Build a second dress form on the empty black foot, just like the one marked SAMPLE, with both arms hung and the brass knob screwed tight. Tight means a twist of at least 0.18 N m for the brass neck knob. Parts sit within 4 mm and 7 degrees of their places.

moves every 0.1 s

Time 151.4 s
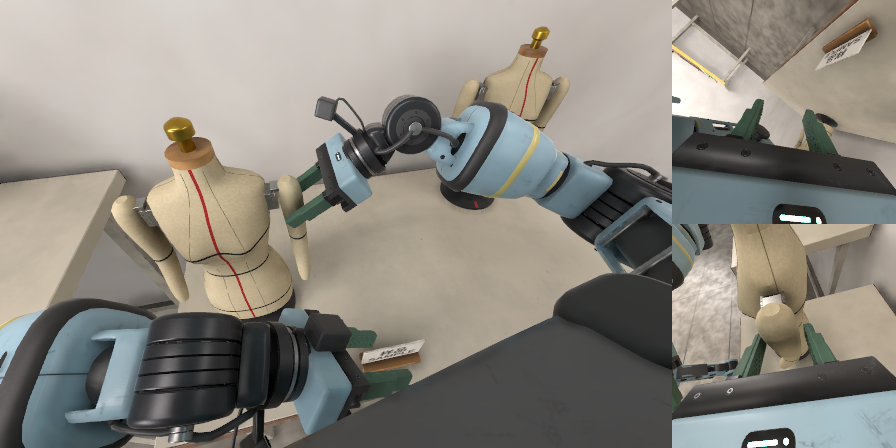C548 R483577328420559486483500598054e597564313 L518587273581556517456539581053e397571256 E478548

R517496503 L491495507493495497500
R524494504500501500500 L488493509490492496500
R533493507500504500500 L486491512488490495500
R542495510500508500500 L485490513486490495500
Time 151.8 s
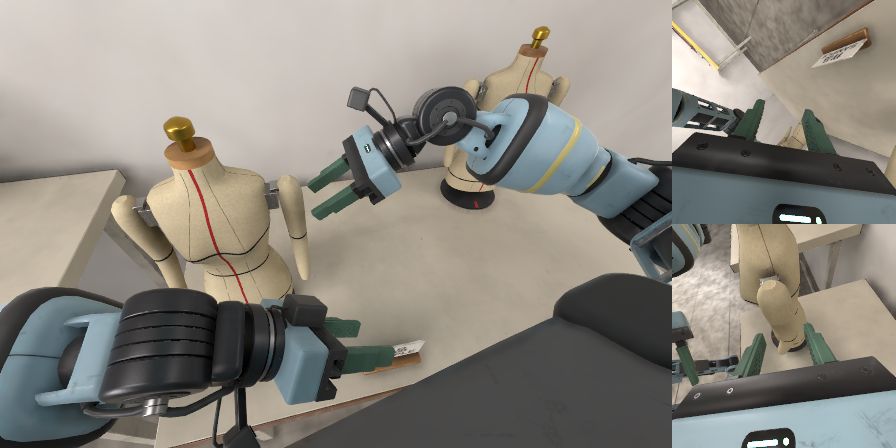C548 R495574330420559489487500599054e606561309 L513583277582554518450554568053e393570253 E478548

R547498511500511500500 L483489512486490495500
R548499511500513501500 L481488512486489494500
R548499511500514501500 L478487511486489494500e484492486
R549499512500514500500 L476486509485489495500
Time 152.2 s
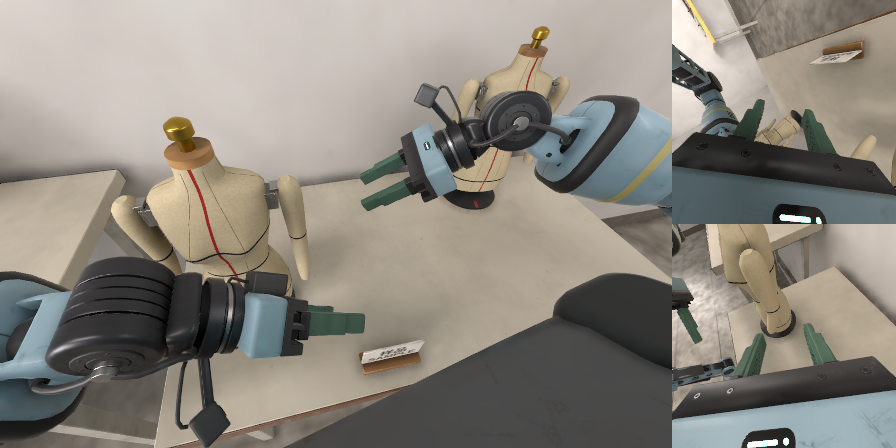C548 R515574334419558505506500600054e624555296 L504578283583552519446570546053e387568248 E478548

R545500511500513500500 L475485509486490495500
R538501509500512500500 L475486508486490494500
R529500507500509500500 L474485508486489494500
R520500505500506501500 L471485506485489495500
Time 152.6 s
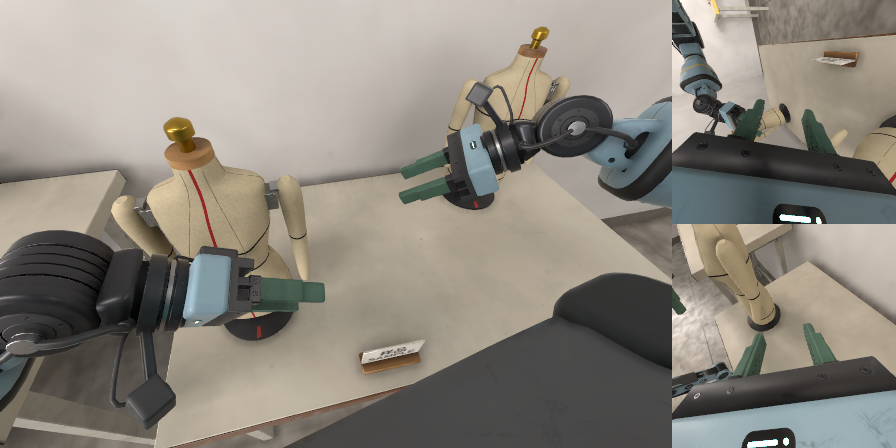C548 R531574338420558518522500598054e635546283 L493572286584550521446582520053e380565241 E478548

R512500503500504500500 L469484505485489495500
R505500501 L468483504486490494500
R501500501500500500500 L467482503486490494500
L466483502486489495500
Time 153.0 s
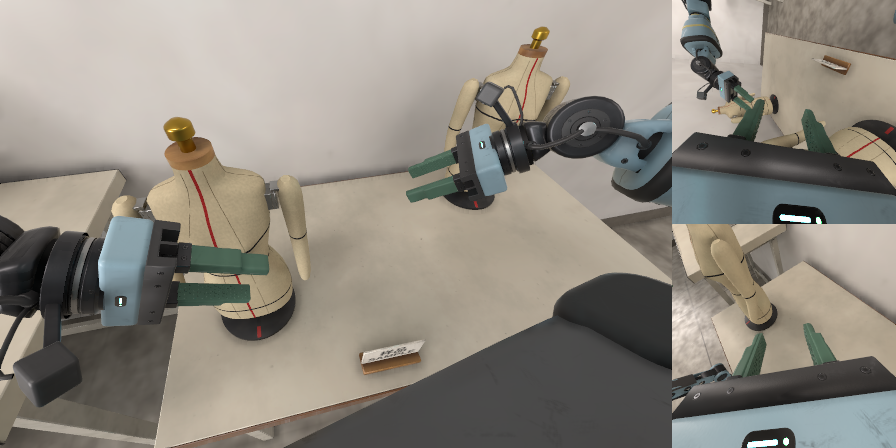C548 R533574338421558520524500597054e637544280 L479565288584549524452587493053e374561231 E478548

L466483502486489495500
L465484502486490495500
L464485502486490494500e489488476
R500500500 L464485501486489494500
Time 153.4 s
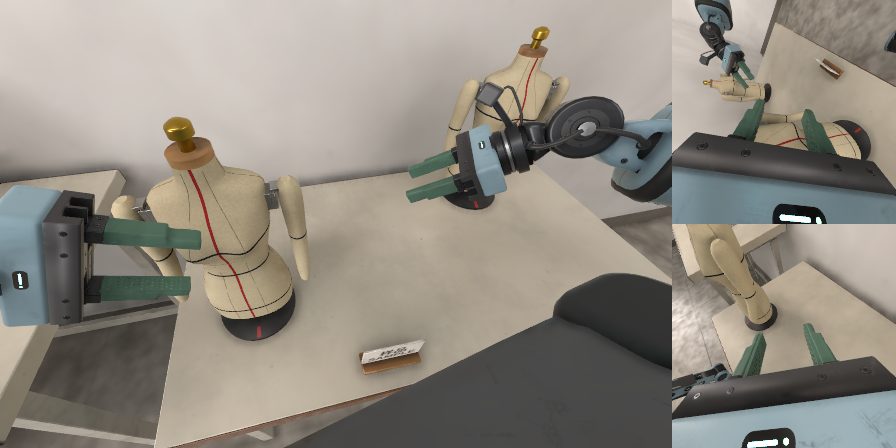C548 R533574338421558520524500597054e637544280 L464558289584548527461586468053e368556221 E478548

L464486501485489495500
L465487501486490495500
L467490502486490495500
L469493503486489494500
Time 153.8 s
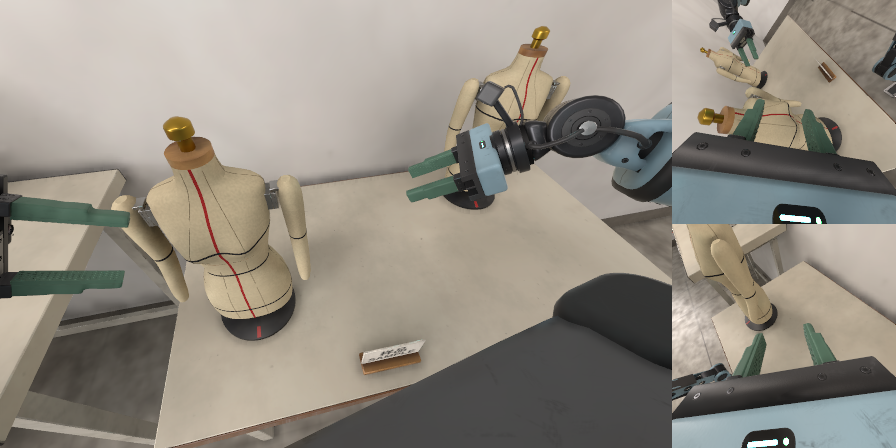C548 R533574338421558520524500597054e637544280 L450554290583548529472580447053e365553212 E478548

L470495504486489494500
L471496504485490495500
L472498505485490495500
L474500506486489495500
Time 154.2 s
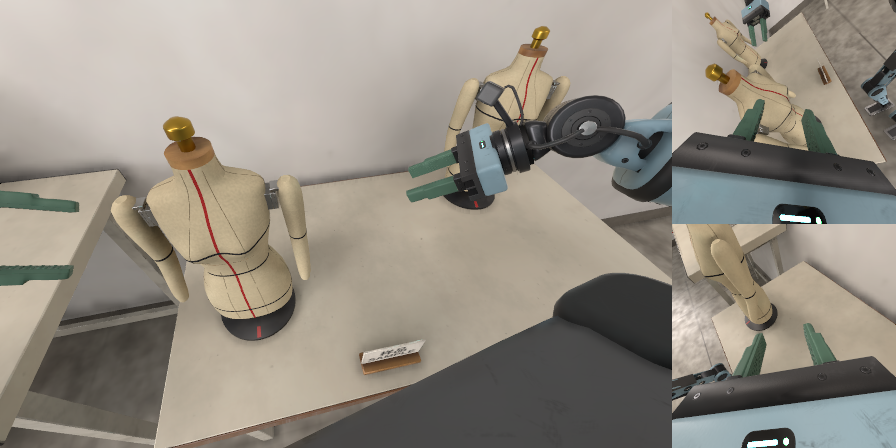C548 R533574338421558520524500597054e637544280 L436552293582548532490566425053e364551207 E478548

L476503508486489495500e499494495
L480507509486490495500
L482510511486490494500
L483512512486489494500
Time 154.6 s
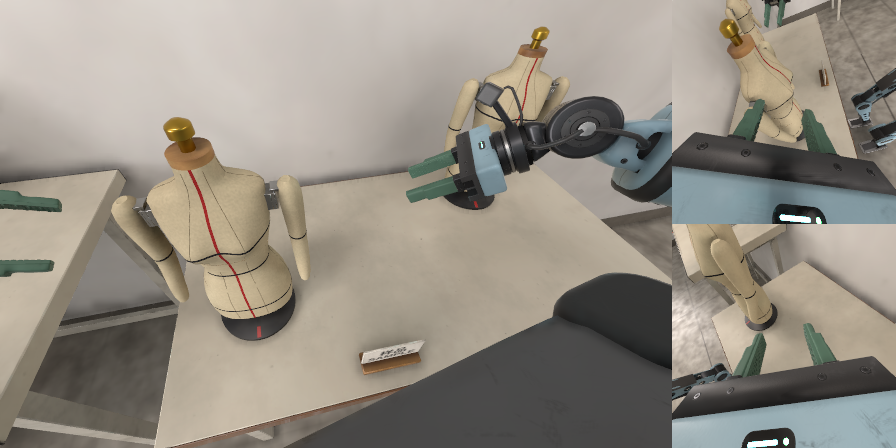C548 R533574338421558520524500597054e637544280 L429555296581549533505551414053e364550206 E478548

L485513512486489495500
L487514512485489495500
L489516514485489495500
L491519515486489495500
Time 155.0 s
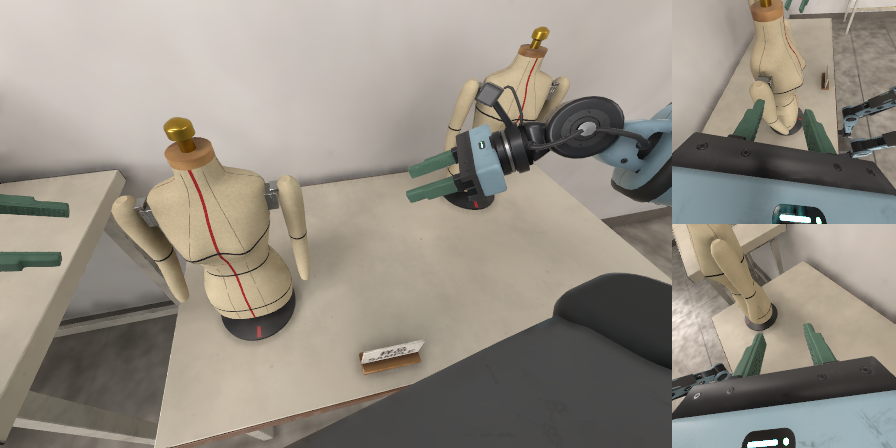C548 R533574338421558520524500597054e637544280 L423561302579551535523529407053e364551208 E478548

L492521516486489495500
L493522517486490495500
L495520516487491496500
L498518514489492496500
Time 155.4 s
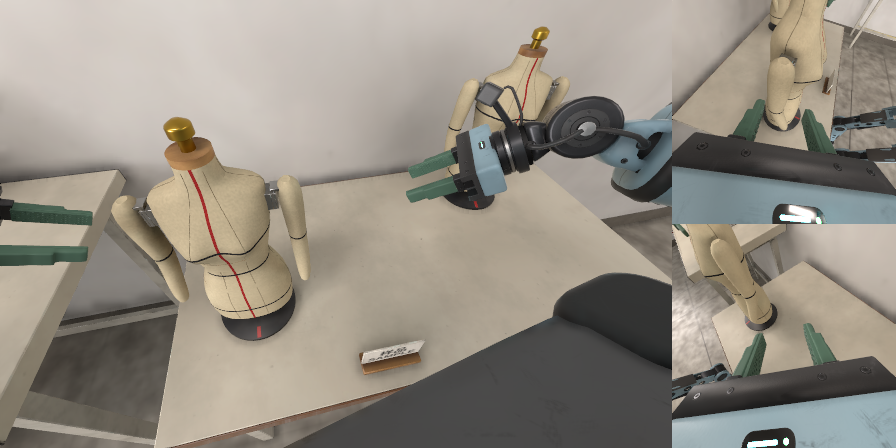C548 R533574338421558520524500597054e637544280 L420571310577553536539506408053e365553213 E478548

L502513512493494497500
L508509509497497499500e502499508
L509505506499499500500
L506501503
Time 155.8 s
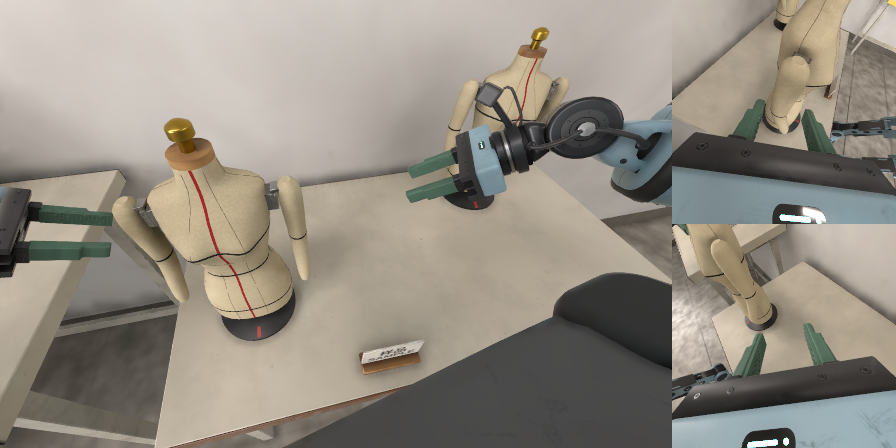C548 R533574338421558520524500597054e637544280 L423574313576553536543500410053e366553217 E478548

hold
hold
hold
L507502503500500501500
L514504507
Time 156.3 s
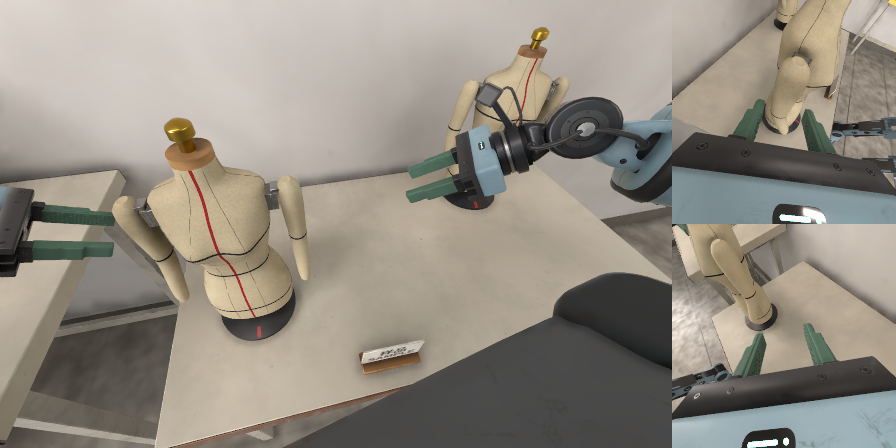C548 R533574339421558520524500597054e637544280 L424574314576554536543500410053e366554217 E478548

L520505510
L521505511
L516503509
L510502506
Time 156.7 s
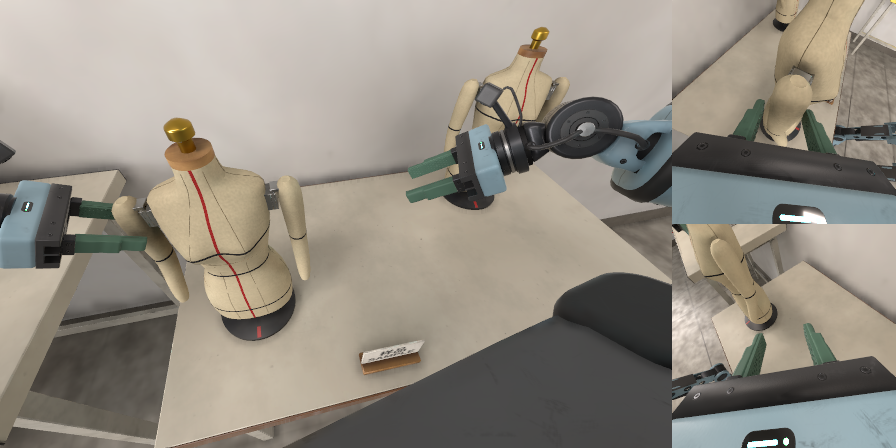C548 R533574338421558520524500597054e637544280 L432576318576554536543500410053e368555223 E478548

L505501503
L502500501499500500500
hold
L500500500500500500460
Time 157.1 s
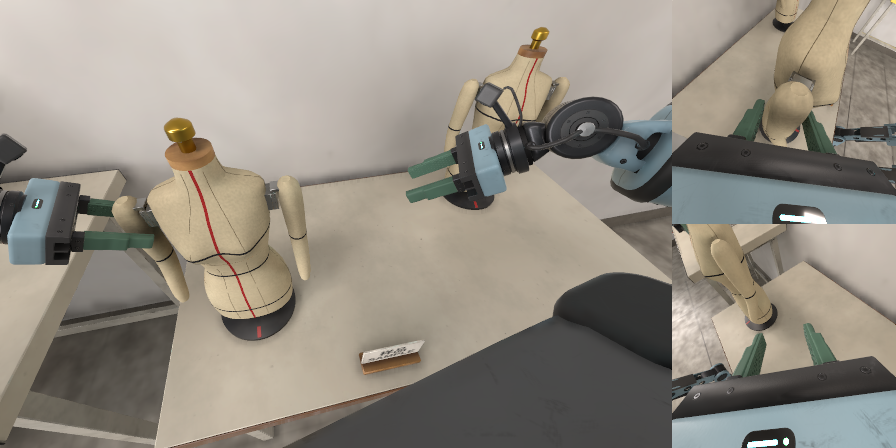C548 R533574338421558520524500597054e637544280 L434576318576554536543500410053e369555224 E478548

L500500500500500500460
L499500500500500500460
L499500500500500500460
hold
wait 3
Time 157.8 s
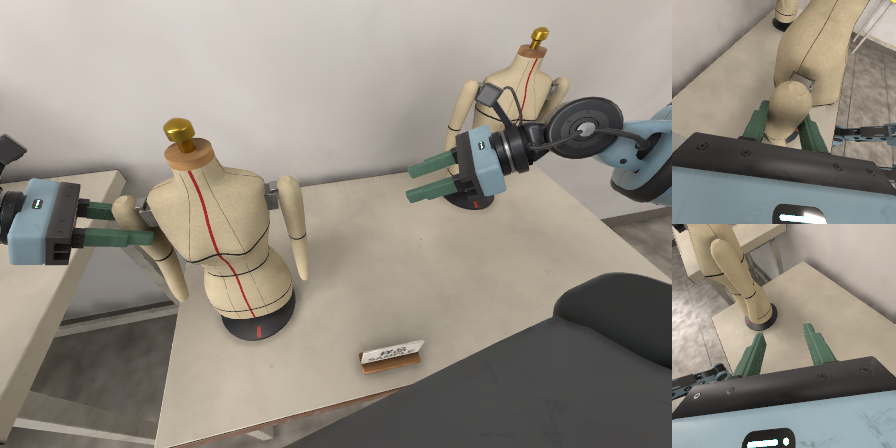C548 R533574338421558520524500597054e637544280 L434576318576554536543500410039e369555224 E478548

L499499500500498502500
L499498499500497503500
hold
L500500500500500501500
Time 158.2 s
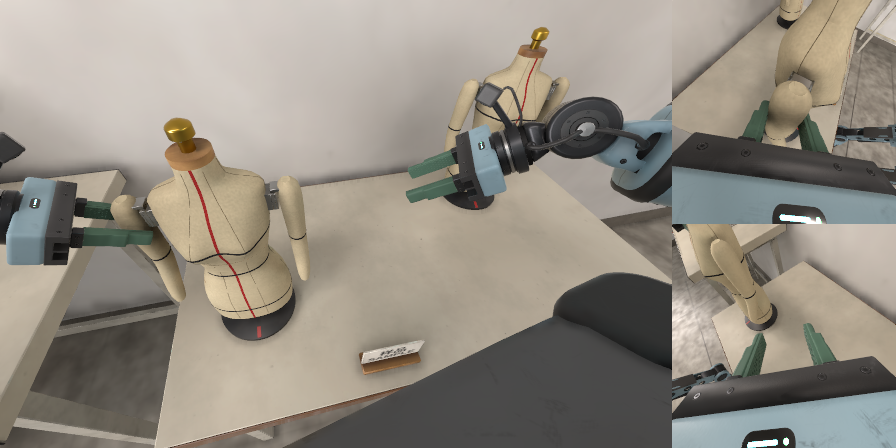C548 R533574338421558520524500597054e637544280 L434576318573556538545501411039e368554223 E478548

hold
L501501500
L501501500
hold
hold
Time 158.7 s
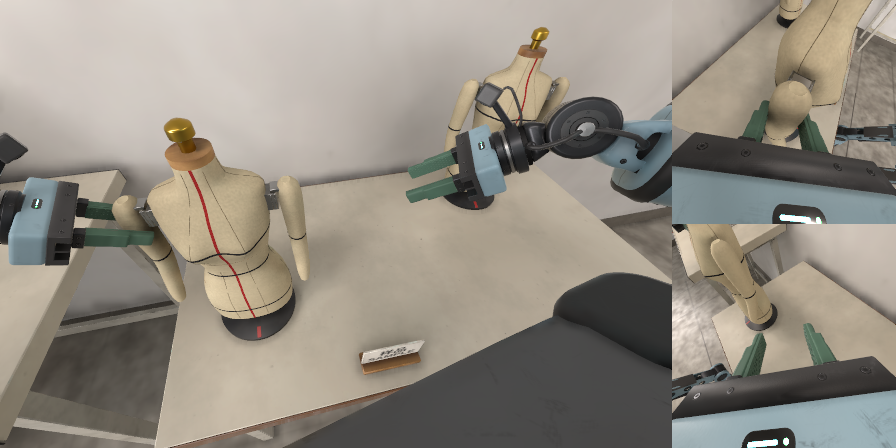C548 R533574339421558520524500597054e637544280 L434576318573557538545501411039e368554224 E478548

L500500500500500500515
hold
hold
hold
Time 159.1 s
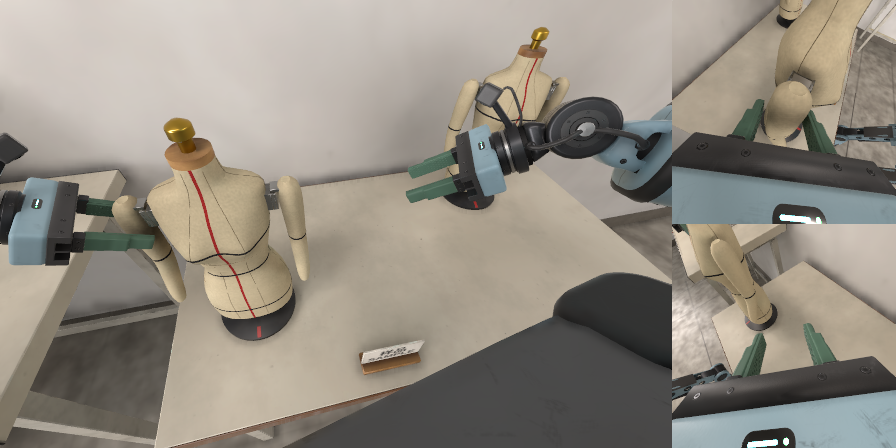C548 R533574338421558520524500597054e637544280 L434576318573557538545501411054e368554224 E478548

L497499498
L491498495
L484495490
L478491486
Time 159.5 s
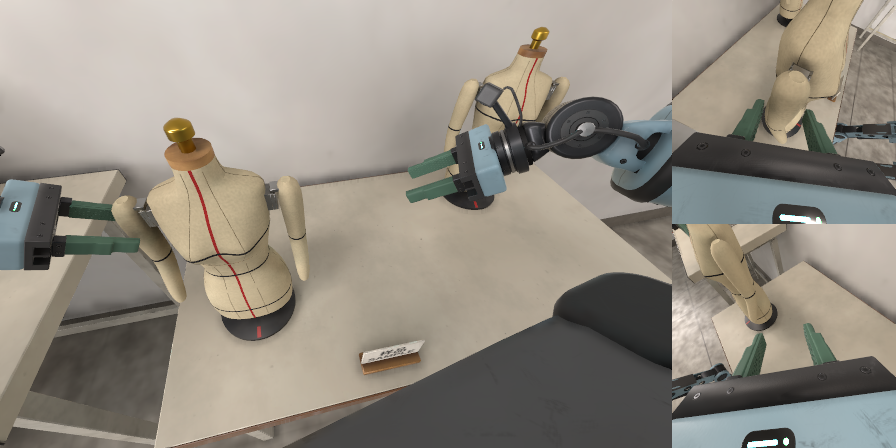C548 R533574338421558520524500597054e637544280 L429575315573557538545501411054e367553221 E478548

L484487476
L497485463
L512483456
L523482457e494486468
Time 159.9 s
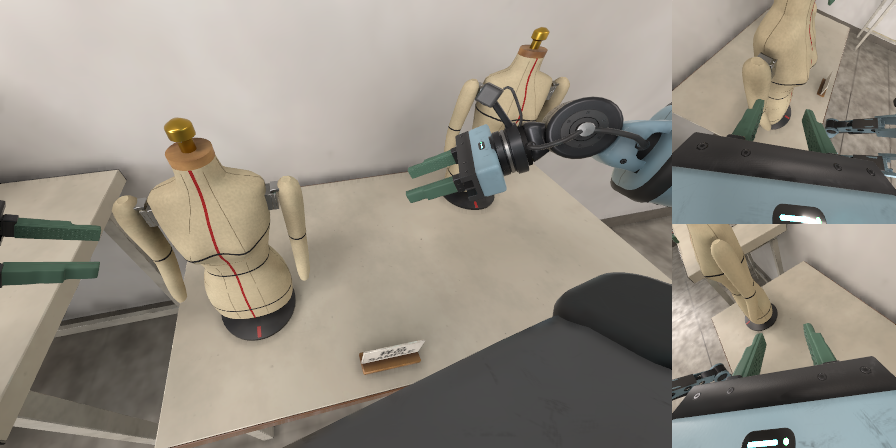C548 R533574339421558520524500597054e637544280 L429568300573557538545502411054e364550207 E478548

L529479461
L531476463
L529475467
L524478473
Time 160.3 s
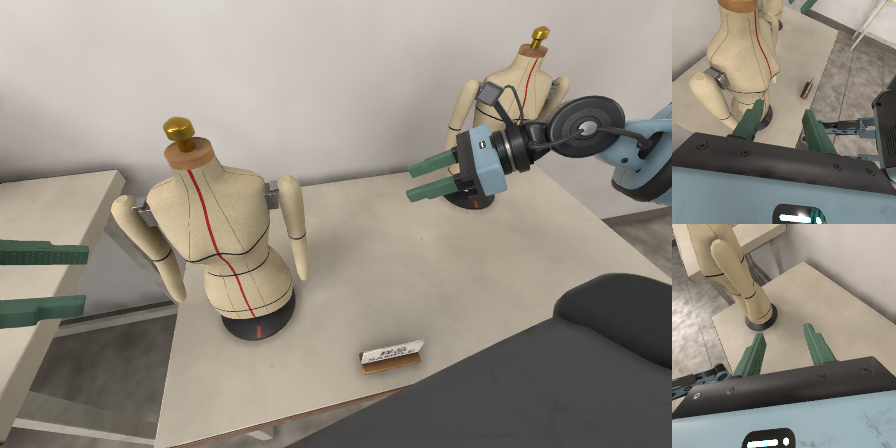C548 R533574338421558520524500597054e637544280 L440559286573557538545502411054e362544198 E478548

L518482480
L513487486
L508492492
L503497496
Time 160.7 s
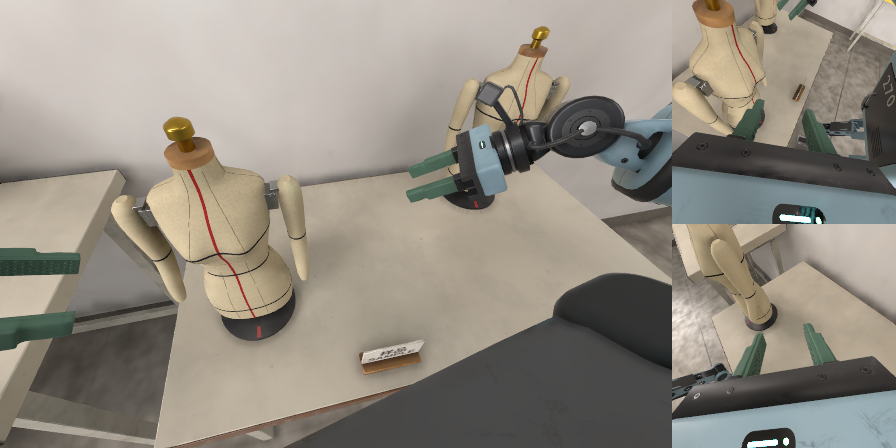C548 R533574338421558520524500597054e637544280 L445553279573557538545502411054e362542196 E478548

hold
hold
hold
hold
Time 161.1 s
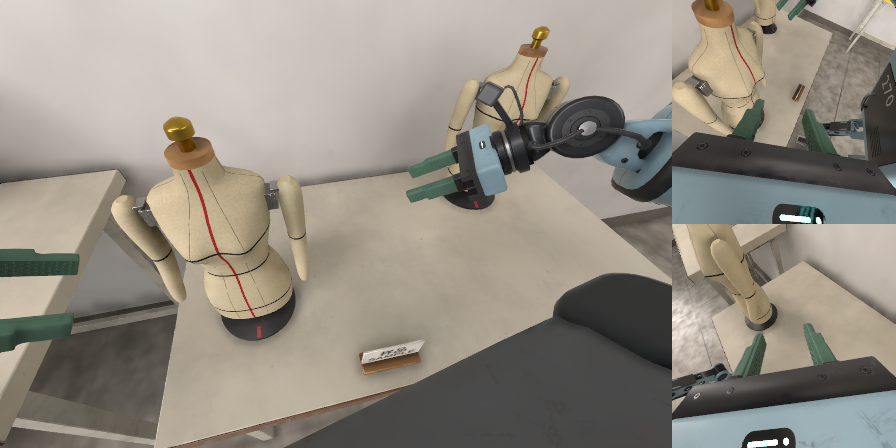C548 R533574338421558520524500597054e637544280 L445553278573557537545501411054e362542196 E478548

hold
hold
hold
hold
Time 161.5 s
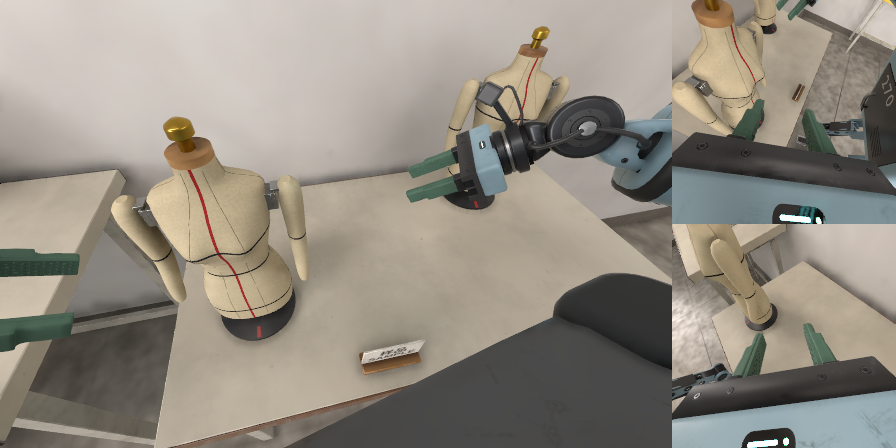C548 R533574338421558520524500597054e637544280 L445553278573557537545501411054e362542196 E478548

done
